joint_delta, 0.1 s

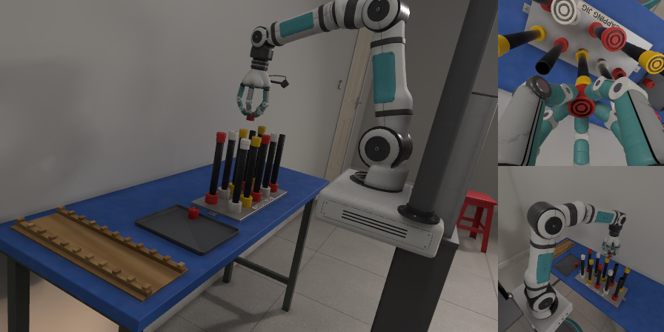R joints 14 9 100 0 71 -76, 535 -112 317, 0 1 -100, 46 89 0, 25, tips 0 -19 145, 19 -6 145, 13 17 146, -12 17 146, -19 -6 146. Torso joints 606. Base. Camera -24 1056 475, 40 -88 -26, -88 -45 17

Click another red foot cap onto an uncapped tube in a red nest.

R544532472496493457486t500528480i463512469m475467467r523467467l539515466 B500500500
